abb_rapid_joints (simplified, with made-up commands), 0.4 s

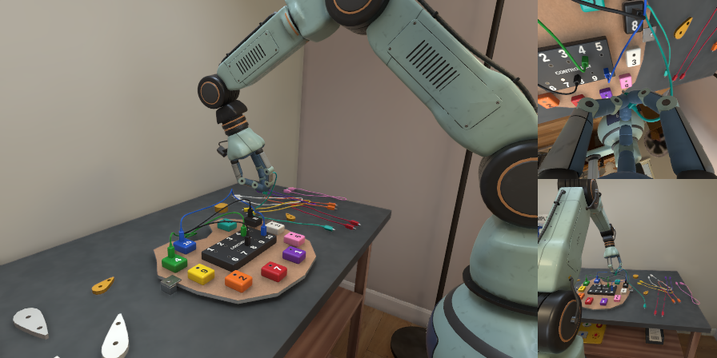R joints -2 29 83 -13 80 134, 451 -39 916, -36 -23 -90, -53 -75 40, 2, tips 0 -6 143, 11 3 144, -9 2 144. Torso joints 189. Base. Camera 34 569 1143, 53 -80 -27, -83 -56 3
MoveAbsJ [-1.9,29.0,83.0,-13.0,79.8,133.8], v10, fine, tool0;
g_MoveTo 1.7;
Set_thumb [0.0,-5.6,142.7];
Set_index [11.0,2.5,144.0];
Set_middle [-9.4,2.2,143.5];
Set_torso [188.6];
Set_base [0.0,0.0,0.0];

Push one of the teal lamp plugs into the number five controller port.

MoveAbsJ [-7.2,44.9,65.9,-18.6,92.0,146.7], v200, fine, tool0;
g_MoveTo 27.1;
Set_thumb [1.0,10.4,131.7];
Set_index [-26.0,-9.5,112.0];
Set_middle [24.7,-9.9,114.5];
